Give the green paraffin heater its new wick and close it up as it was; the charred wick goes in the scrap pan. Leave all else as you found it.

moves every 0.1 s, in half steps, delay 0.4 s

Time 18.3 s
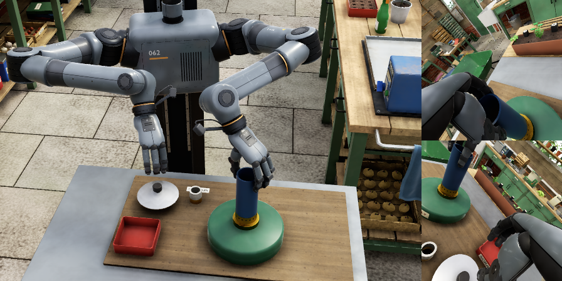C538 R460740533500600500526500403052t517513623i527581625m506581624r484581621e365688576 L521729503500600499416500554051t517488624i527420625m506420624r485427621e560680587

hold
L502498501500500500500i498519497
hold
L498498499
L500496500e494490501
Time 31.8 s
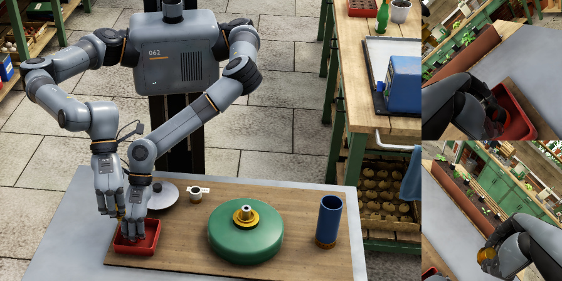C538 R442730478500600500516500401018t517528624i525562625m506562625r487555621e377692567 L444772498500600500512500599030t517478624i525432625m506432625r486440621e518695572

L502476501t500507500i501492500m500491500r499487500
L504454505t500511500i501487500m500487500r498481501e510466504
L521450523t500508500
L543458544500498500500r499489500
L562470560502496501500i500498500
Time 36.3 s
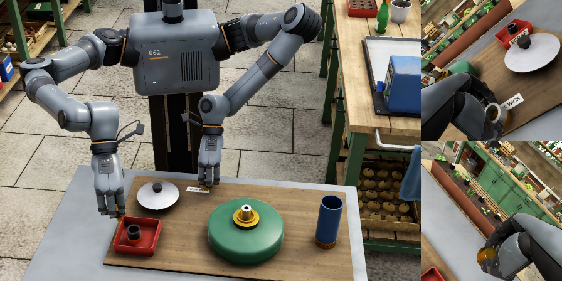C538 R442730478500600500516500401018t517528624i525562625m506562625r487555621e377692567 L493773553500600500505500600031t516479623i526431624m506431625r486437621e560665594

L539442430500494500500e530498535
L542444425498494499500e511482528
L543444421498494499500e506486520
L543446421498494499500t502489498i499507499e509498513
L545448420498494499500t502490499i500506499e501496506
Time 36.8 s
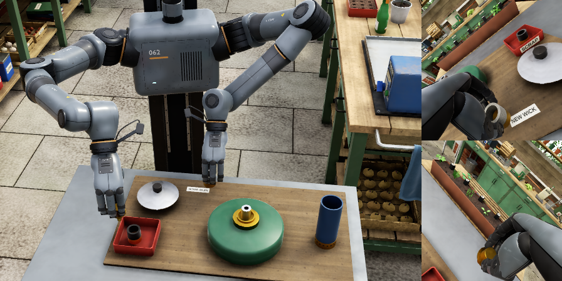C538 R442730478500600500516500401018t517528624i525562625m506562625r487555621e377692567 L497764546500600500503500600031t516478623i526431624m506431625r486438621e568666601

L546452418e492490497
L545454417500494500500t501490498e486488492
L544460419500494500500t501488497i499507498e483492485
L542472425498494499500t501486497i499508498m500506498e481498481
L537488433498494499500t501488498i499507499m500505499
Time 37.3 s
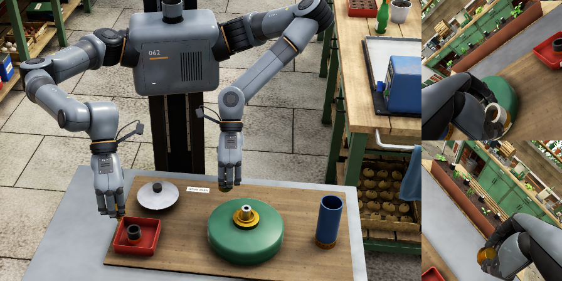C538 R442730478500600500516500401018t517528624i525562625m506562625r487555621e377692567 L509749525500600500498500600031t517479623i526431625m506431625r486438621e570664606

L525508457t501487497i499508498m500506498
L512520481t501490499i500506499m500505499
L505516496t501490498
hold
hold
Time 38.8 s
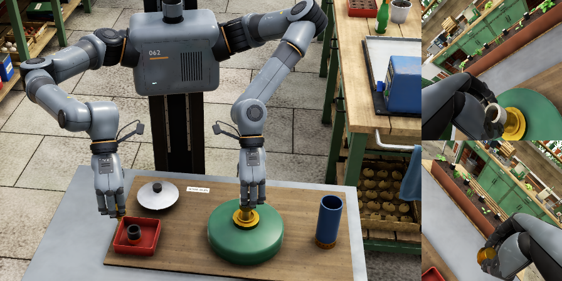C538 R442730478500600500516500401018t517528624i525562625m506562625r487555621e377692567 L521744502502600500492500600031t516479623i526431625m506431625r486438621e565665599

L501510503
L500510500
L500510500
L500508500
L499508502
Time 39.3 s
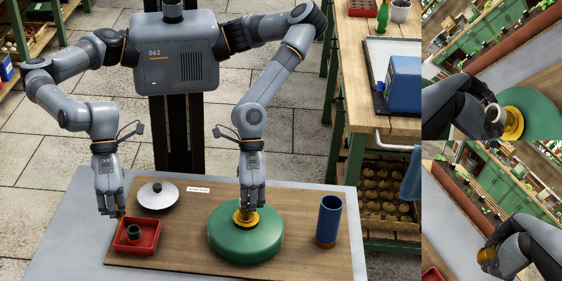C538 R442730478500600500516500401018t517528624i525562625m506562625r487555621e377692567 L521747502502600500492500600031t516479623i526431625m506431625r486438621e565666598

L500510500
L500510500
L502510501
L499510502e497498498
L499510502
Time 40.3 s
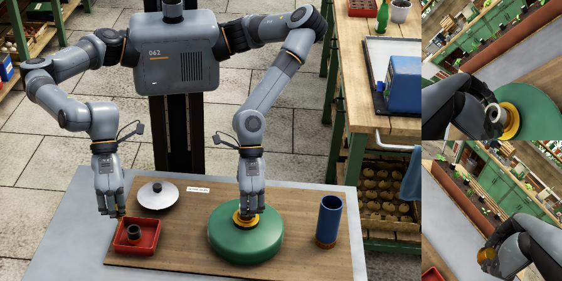C538 R442730478500600500516500401018t517528624i525562625m506562625r487555621e377692567 L521752502502600500492500600031t516479623i526431625m506431625r486438621e564668596

Lt502487497i499507498
Lt501490499i500506499m500504499
Rt502518495 Lt500497500i500502500m500501500
R500500500 L502500501t500501500i500499500m500499500r500499500
Lt500501500i500498500m500499500r500498500
R504500500 L500500500t500502500i500498500m500498500r500497500
R525500509500498500500 Lt500502500i500497500m500497500r500497500
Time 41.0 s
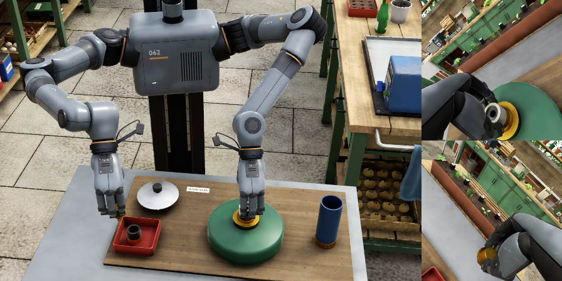C538 R442730478500600500516500401018t517528624i525562625m506562625r487555621e377692567 L521753502502600500492500600031t517479623i525431625m506431625r486438621e564669596

R550502517500496500500 L500494500t500506500i501493500m500493500r499493500
R576504526500494500500 L502476501t500510500i501489500m500488500r499486500
R594506531500494500500 L507454500500496500500t500514500i501485500m500485500r498480500
R600506532500494500500 L530444497500486500500t500516500i502483500m500483500r498483501
R601506535500492500500 L559444497500472500500t500517500i502484500m500483499r498480500e507476526
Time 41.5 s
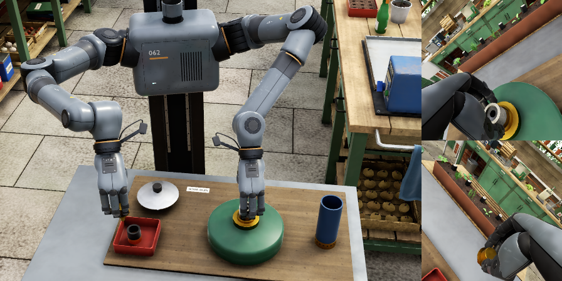C538 R445730479500600500516500401018t516528623i525562625m506562625r487555621e377692567 L521753502502600500492500600037t516482624i526428625m506428625r486435621e564669596

R601506535500492500500 L582452493500462500500t500511500i501489500r499485499e510480525
R601508535500492500500 L595460491500456500500r499490499e511490521
R600508532500492500500 L602468491500452500500m500498500e509496515
R600510532500492500500 L604476492500450500500
R602508533498492499500 L604484492498448499500e513516501
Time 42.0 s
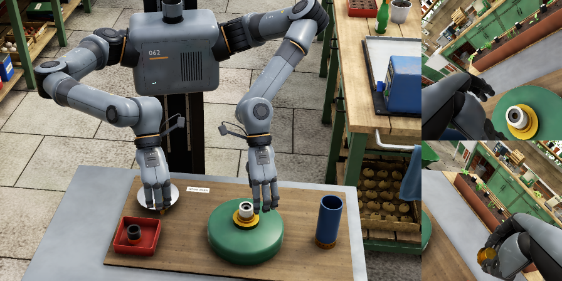C538 R470732488500600500523500403018t516528623i525562625m506562625r487555621e388691562 L530741501501600500478500598083t516504624i528405625m506405625r483408622e566664600

R599510534498494499500 L604490492499450497500
R599512534500494500500 L604498492501450498500
R598516533500492500500 L600508492500454500500
R586516528 L574522495500466500500
R571520523500494500500 L544528497501478498500
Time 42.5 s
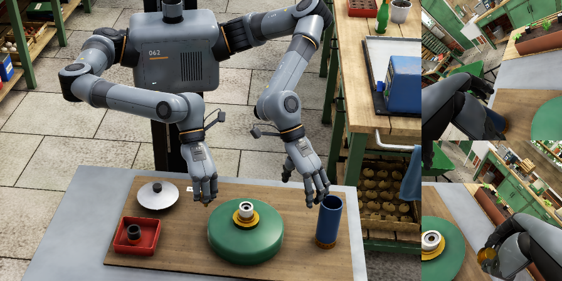C538 R497735496500600500530500404018t516528623i525562625m506562625r487555621e406691558 L557734499500600500437500578089t516506624i528401625m506401625r483401621e569664604

R543522515 L517520499
R515524507
R499516502499500497500 L497498501498500499500
Rt504518495m500494497
hold
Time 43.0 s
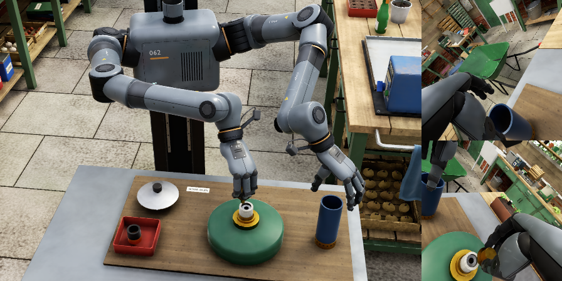C538 R520739504499600500535501406018t516528623i525562625m506562625r487555621e426692559 L577739498500600501416499554089t516506624i528401625m506401625r483401621e569669600

hold
hold
L500500500
R500500500
R502504501499500494500
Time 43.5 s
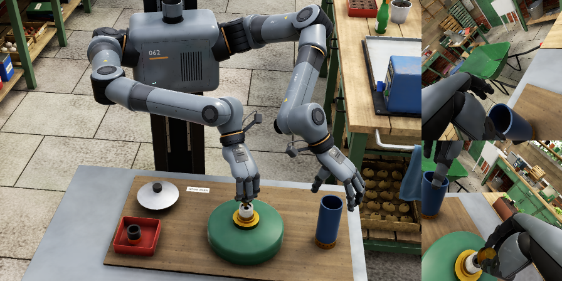C538 R520742504500600500535500406017t517528624i525562625m506562624r487555621e427694559 L577739498500600500416500554089t516506624i528401625m506401625r483401621e569670600

R502508501
R500510500
R500512500
R500512500
R500510500
R500510500
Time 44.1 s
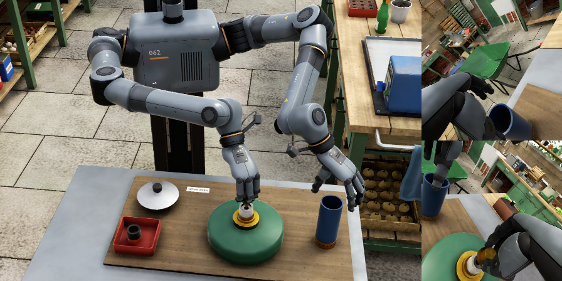C538 R521743504503600499535499406017t517528624i525562625m506562624r487555621e426695559 L577739498500600500416500554089t516506624i528401625m506401625r483401621e569670600

R500510500
R500510500
R500510500
R500510500
R499508502
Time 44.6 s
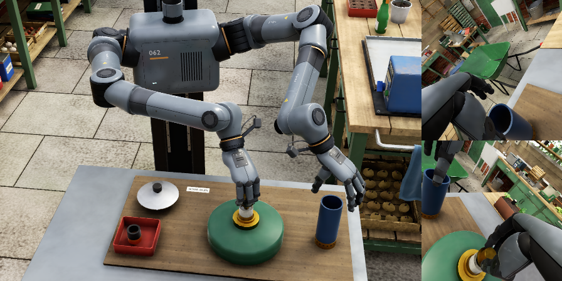C538 R521746504503600500535499406017t517528624i525562625m506562624r487555621e426696558 L577739498500600500416500554089t516506624i528401625m506401625r483401621e569670600

hold
hold
hold
Rt501509498i500493498m500497499 L498516503t501495500i500504500m500506500r500505500
Rt500499500i500499500m500499500 L497534505t501489500i499510500m500511500r501511500e499504494
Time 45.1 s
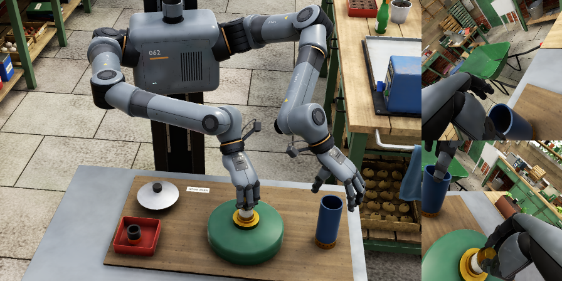C538 R521749504503600499535498406017t517528624i525562625m506562624r487555621e426697558 L577739498500600500416500554089t516506624i528401625m506401625r483401621e569670600

R500500500i500501500m500501500r500501500 L497546505t500489500i499510500m500512500r501512500
Rt500499500i500502500m500502500r500502500 L497544501t500490499i499509499m500512500r501512500
Rt500499500i500502500m500503500r500503500 L499532502t500490500i499509500m500512500r501512500e508522495
Rt500497500i500503500m500503500r500504500 L500514500t500489500i499510500m500512500r501512500e510520499
Rt500492500i501510499m500508500r499508499 L500504500t500489500i499511500m500501500r500505500
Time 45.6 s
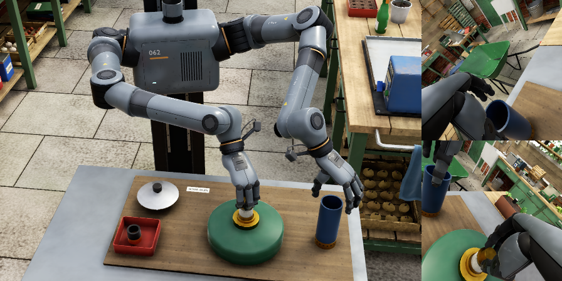C538 R521749504503600499535498406020t517526624i525563626m506562625r487555621e426697558 L577743498500600500416500554074t517499624i528408625m506409625r483409621e569670600

Rt500488500i501514499m500513500r498519500 Lt500497500i500500499m500500499
Rt500487500i501515499m500515500 Lt501489499i500502499m500501499
Rt500492500 Lt502483498i500506499m500505499
Rr499509500 Li499508500m500506499
R500500500i500501500 Lt501482498i499512499m500510499r500502500
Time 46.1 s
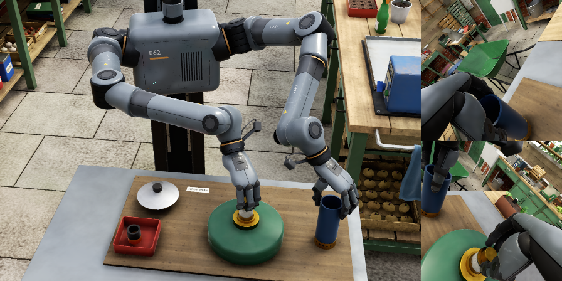C538 R521749504503600500535499406032t517521624i526570625m506569625r486562621e426697558 L577749498500600500416500554053t517489624i527420625m506419625r485424621e570674599

Lr500503500
R499488502 L499488502i499512499
R496464502 L494464501500498500500
R479450511 L483438501500494500500
R451456529500502500500e442480494 L461418502500488500500
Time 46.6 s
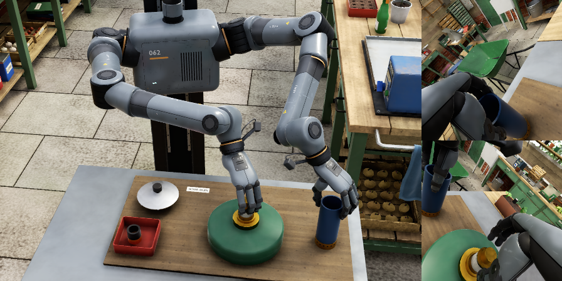C538 R521749504503600499535499406054t516511624i527582625m506582625r484582621e426697558 L577749498500600500416500554052t517487624i527418625m506419625r485423621e570674599

R423476539500504500500e417492493 L440412505500482500500
R408498546500504500500e402496498 L424416504501476498500
R401516549502504501500 L417428505501474498500
R402530552502504501500 L414436505500472500500
R406536552502504504500 L413440507500470500500e442474473
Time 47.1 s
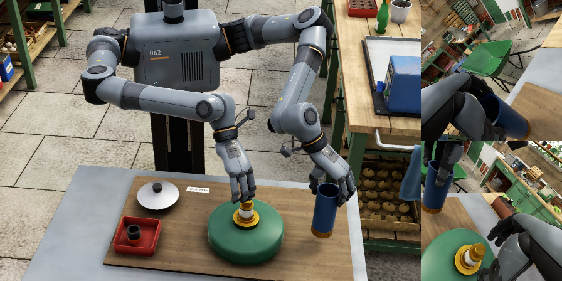C538 R515740508503600499534498406054t516511624i527582625m506582625r484582621e420693558 L571736499500600500412500548052t516487624i527419625m506420625r485425621e569670599

R406538552502504504500 L410444508501470498500e432476469
R404540551501506503500 L404450506501470498500t503481497i499510499e428482469
R404544551 L401456507500468500500e424488467
R407546550503504502500 L403466508500470500500e425496469
R409546547503504502500 L412482509500472500500e431504471
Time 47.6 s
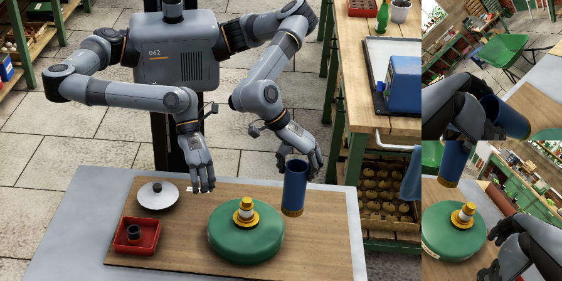C538 R489746521502600499531499405054t516511624i527582625m506582625r484582621e394693560 L549718501500600500403500524052t516487624i527419625m506420625r485425621e557662594

R420542542501504503500 L430504506500478500500e443510474
R438534535 L463528503500488500500e471514482
R461522525 L487548501502496501500e493516489
R484508511 L502558501502498501500
R499502502502502501500 L502556501
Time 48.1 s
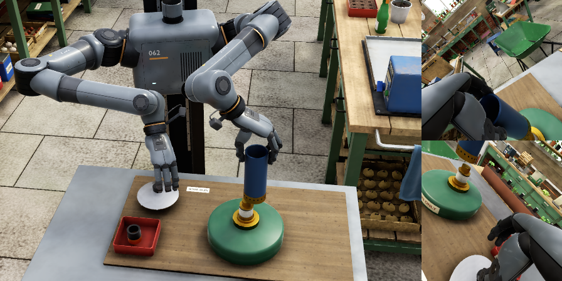C538 R464757534501600500526499404054t516511624i527582625m506582625r484582621e371694571 L524710503500600500400500497051t517487624i527419625m506420625r485425621e538660586

L502552501
R500500500 L500536500
L499518502
L499502502
hold
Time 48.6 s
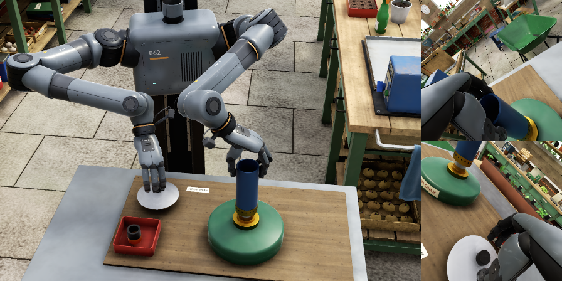C538 R457761538500600500525500403054t516511624i527582625m506582625r484582621e363694577 L520723503500600500400500493051t517487624i527419625m506420625r485425621e534664583

hold
hold
hold
Lt501481497
L500496500
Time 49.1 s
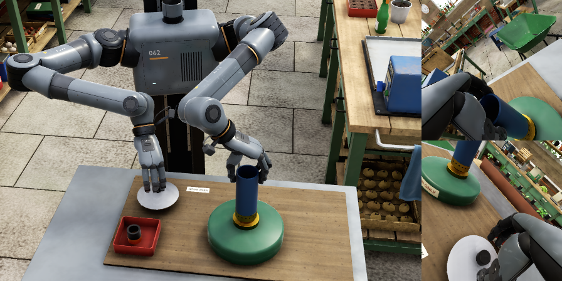C538 R457761538500600500525500403054t516511624i527582625m506582625r484582621e364694577 L520727503500600500400500493051t517487624i527419625m506420625r485425621e535666582

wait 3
L499500502
L501502503
L502504504
L501506503
L499508502
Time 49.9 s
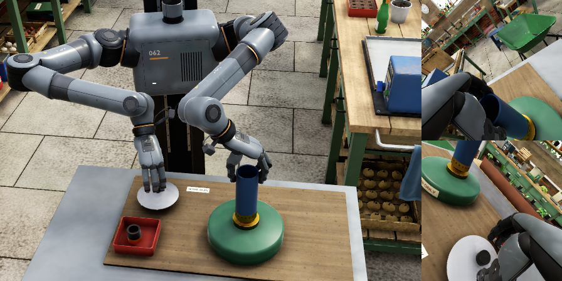C538 R457761538500600500525500403054t516511624i527582625m506582625r484582621e364694577 L520726503500600500400500493051t517487624i527419625m506420625r485425621e535666582

L499510502
L499508502
L500498500
L499498502
hold
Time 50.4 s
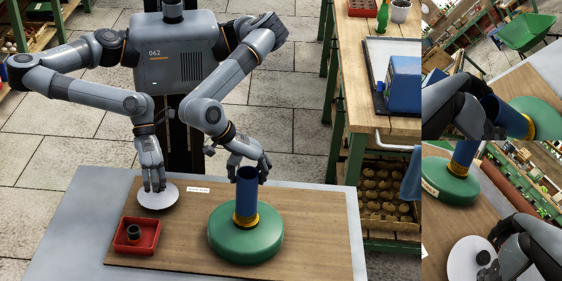C538 R457761538500600500525500403054t516511624i527582625m506582625r484582621e364694577 L521728503500600500400500493051t517487624i527419625m506420625r485425621e536666582

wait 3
L498498503500504500500
L500498504500524500500
L501498503500548500500t500482498
L501498503499576502500
L501500503499598502500e581476551
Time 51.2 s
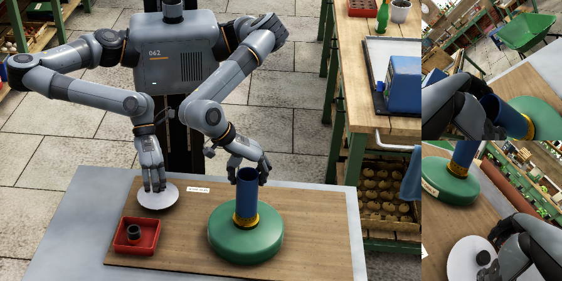C538 R457761538500600500525500403054t516511624i527582625m506582625r484582621e364694577 L521729503500600500400500493051t518487624i527419625m506420625r485425621e536667581

L501500503501608503500
L500500504501610503500
L501500503501612503500e585510560
L500500504501610503500
L498498503498606503500
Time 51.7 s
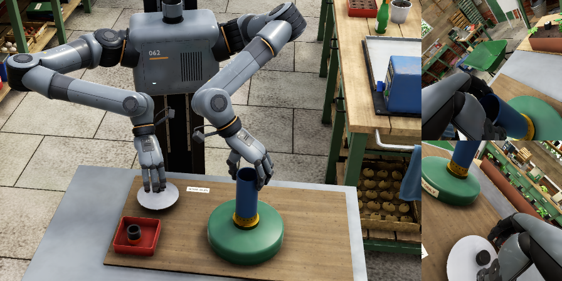C538 R457761538500600500525500403054t516511624i527582625m506582625r484582621e364694577 L521729503501600500415500552051t517487624i527419625m506420625r485425621e548663589

L499498502498602503500e545522533
L499498502499596502500
L499498502499590502500
L497498501499588502500e518556486
L498496499501590503500e513580468
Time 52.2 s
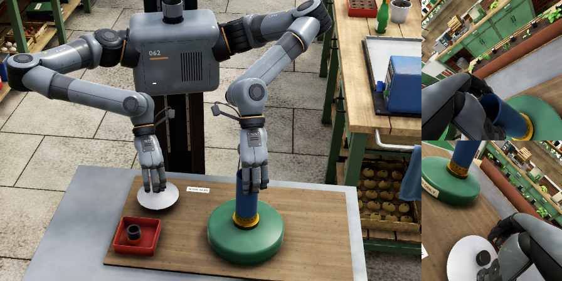C538 R457761538500600500525500403054t516511624i527582625m506582625r484582621e364694577 L521729503501600500497500600051t516486624i527418625m506419625r485425621e568666602

L500496500501594503500
L501496498499600502500
L498496499499602502500
L498496499499592502500
L498496499499574502500
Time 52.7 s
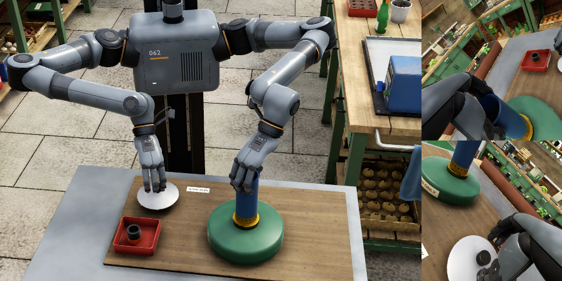C538 R457761538500600500525500403054t516511624i527582625m506582625r484582621e364694577 L522729503500600501573499569051t516487624i527419625m506419625r485425621e574678601

L499494502498544499500
L499494502
hold
L500494500500500500500
hold
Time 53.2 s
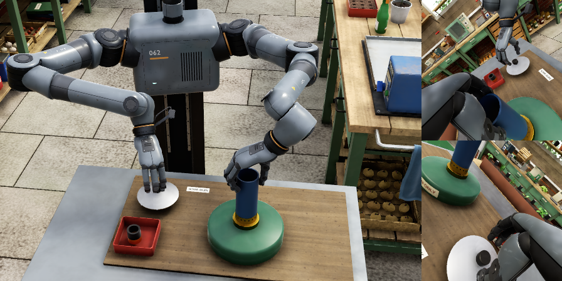C538 R457761538500600500525500403054t516511624i527582625m506582625r484582621e364694577 L521730503499600500600501496051t516487624i527419625m506420625r485425621e561689585

hold
Lt502485498i499509499m500507498
Lt501494500i500503500m500503500
Lt500501500i500499500m500499500
Lt500501500i500499500m500499500r500498500
Lt500502500i500498500m500498500r500497500
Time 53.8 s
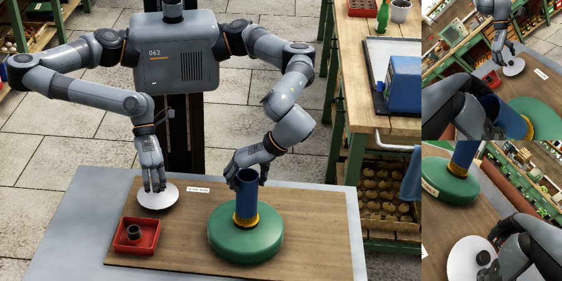C538 R457761538500600500525500403054t516511624i527582625m506582625r484582621e364694577 L521729503500600500600500493052t516487624i527419625m506419625r485425621e558690583

L499498502500496500500t500502500i500498500m500498500r500496500
L499500502500474500500t500505500i500495500m500495500r499494500
L502502501501446498500t500510500i501491500m500491500r499486500e553486543
L503502502501420498500t500508500i501494500
L501500503500404500500t500504499m500496499
L500500504500402500500e549456569
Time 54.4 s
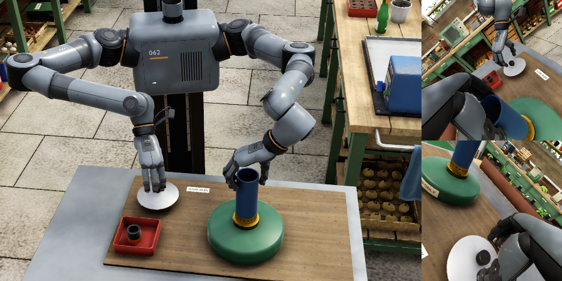C538 R457761538500600500525500403054t516511624i527582625m506582625r484582621e364694577 L521728503500600500600500494057t517490624i527416625m506417625r485423621e559689583

L498500503500406500500t500499500
L496500502500410500500e512450541
L497502501500412500500
L499502502498410499500
L501502503498406499500
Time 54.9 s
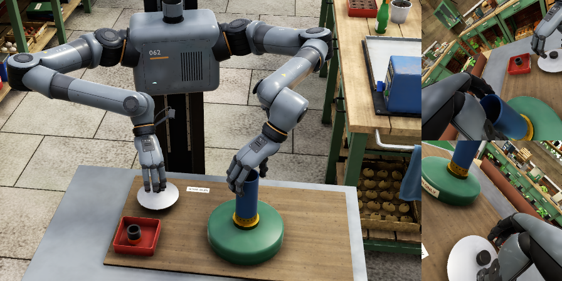C538 R457761539500600500525500403054t516511624i527582625m506582625r484582621e364694577 L522729503501600501579499561073t517498623i528409625m506409625r483409621e573682598

L500500500500400500500e472478478
L501502498501396498500
L499500497499394497500
L499500497499394497500e431486445
L501500498501394498500
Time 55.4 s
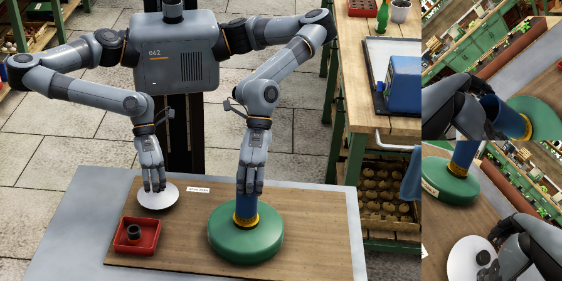C538 R457761538500600500525500403054t516511624i527582625m506582625r484582621e364694577 L521729503500600500507500600072t517498624i528409625m506409624r483409621e573673603

L502500501502394497500e410490444
L499500502502398497500
L497498501501410498500e417508455
L499502502501428498500
L502500501501460498500
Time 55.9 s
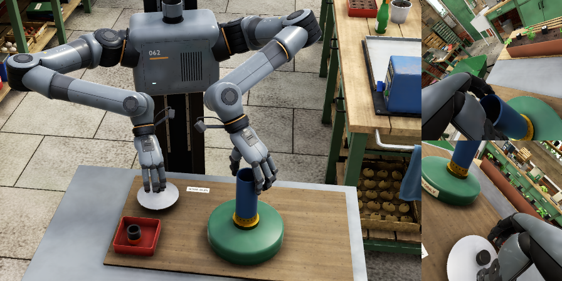C538 R457761538500600500525500403054t516511624i527582625m506582625r484582621e364694577 L521729503499600499422500562072t517498624i528409625m506409624r483409621e558669591

hold
hold
L499500502
hold
hold
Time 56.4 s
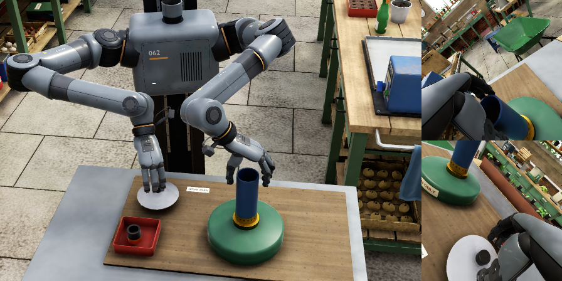C538 R457761538500600500525500403054t516511624i527582625m506582625r484582621e364694577 L521729503500600499400500496072t517498624i528409625m506409624r483409621e540671581

hold
hold
R500514500t500505500i500496500m500496500r500496500 L500502500t500498500i500503500m500504500r500503500
R498528499t500510500i499491500m500491500r501491500 L498504499t500492500i499508500m500510500r501509500
R498530499t500512500i499488500m500488500r501488500 Lt500489500i499511500m500512500r501512500
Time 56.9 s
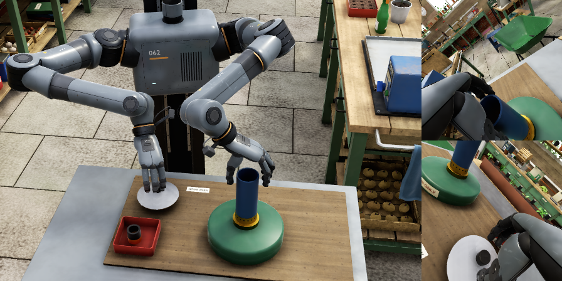C538 R457761538500600500525500403054t516511624i527582625m506582625r484582621e364694577 L521729503500600500400500496072t517498624i528409625m506409624r483409621e540671581

R500524500t500511500i499488500m500488500r501488500 L498500499t500490500i499510500m500512500r501512500
R502514501t500511500i499488500m500488500r501487500 Lt500491500i499510500m500505500r500505500
Rt500511500i499488500m500488500r501488500 L499498502500504500500t501497500i500502500m500501500r500504500
Rt500510500i499494500m500495500r501494499 L499500502500526500500t501483498i499508499m500504499
Rt501503499i500498499m500500499r500496499 L499500502499556502500t502470494i499515497m500508498
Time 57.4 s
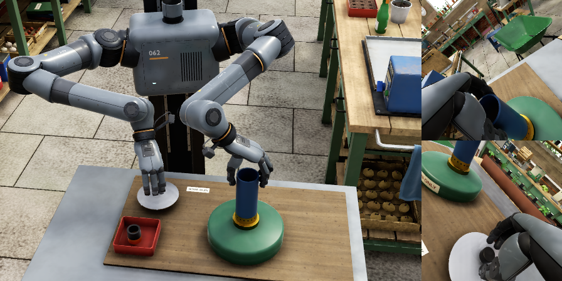C538 R457766538500600500525500403035t516521624i526572625m506572625r485572621e364696576 L521729503500600500400500496055t517490624i527418625m506419625r484419621e540671581

Rt502511496i500495497m500499498 L501500503501586503500t502467493i499519497m500510498e571478542
Rt502517494i499490496m500495497 L501500503501606503500t502466492i498522496m500514497r500501500
Rt502518494i499489497 L501500503501616503500m500515497r500504500
Rt502518495i499487497m500493498r500498500 L501500503501618503500t503467492e589506565
Rt502517495 L501500503501618503500
